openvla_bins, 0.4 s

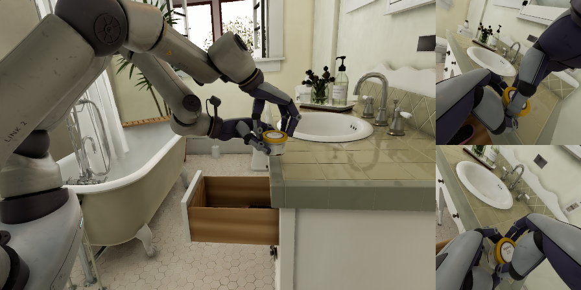R 152 -33 706, 11 95 30, 93 -20 32, 62, tips 17 11 137, 26 88 138, 5 92 137, -15 84 134. L 150 -6 715, 79 53 -30, -52 35 -78, 54, tips 10 -15 136, 26 -86 138, 6 -86 138, -11 -28 71. Camera 527, -7 -94 -33

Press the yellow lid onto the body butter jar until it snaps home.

128 123 126 128 128 128 114 128 126 129 128 130 129 128 128 128 128 127 128 128 129 128 128 128 128 96 128 128 128 128 128 128 128 128 128 128 128 128
